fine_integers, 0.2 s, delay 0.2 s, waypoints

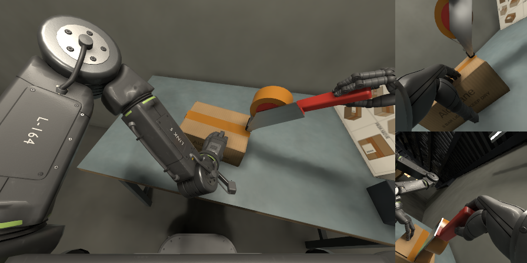R 396 -323 316, 34 73 -60, 24 55 80, 15, tips 8 25 103, 17 53 105, 4 54 106, -9 36 47, -18 35 43. L 400 -78 91, 41 -18 -89, -82 35 -45, 81, tips 13 10 103, 18 -89 104, 3 -91 105, -11 -90 102, -23 -88 85. Base. Head 0 50. Camera 129 -2 517, 64 0 -77, 0 -100 0
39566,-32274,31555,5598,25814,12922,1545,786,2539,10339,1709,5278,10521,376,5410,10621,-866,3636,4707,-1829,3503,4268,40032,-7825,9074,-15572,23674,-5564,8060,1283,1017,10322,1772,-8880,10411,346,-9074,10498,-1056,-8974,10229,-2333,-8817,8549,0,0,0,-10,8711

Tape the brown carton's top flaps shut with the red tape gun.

38518,-34144,31248,5288,25123,13608,74,1417,5913,8652,1618,3225,9605,416,3189,9341,-795,3476,4748,-1769,3419,4334,39987,-7763,8562,-15686,23869,-5259,7311,1288,1028,10318,1774,-8433,10614,426,-7274,10697,-1061,-9037,10247,-2329,-8842,8584,-27,5,-9,-14,8711
